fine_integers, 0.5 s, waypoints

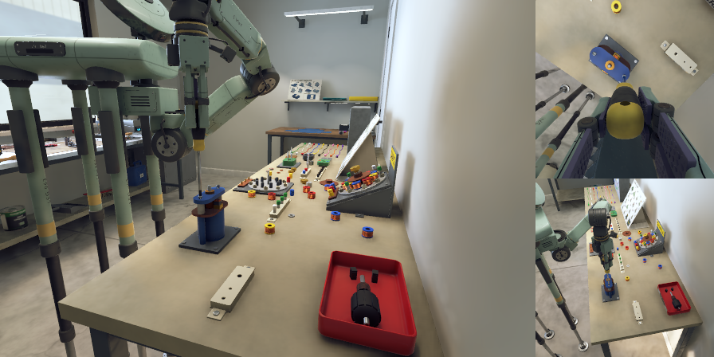R 380 -360 292, 0 0 -100, 30 -95 0, 31. Base. Camera 509 -975 331, 3 96 -26, 100 -3 1
38030,-35998,29178,31008,4815,52,3095,0,0,0

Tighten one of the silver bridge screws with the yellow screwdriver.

37892,-35989,28675,30665,-6870,-9,2152,2,-3,-2
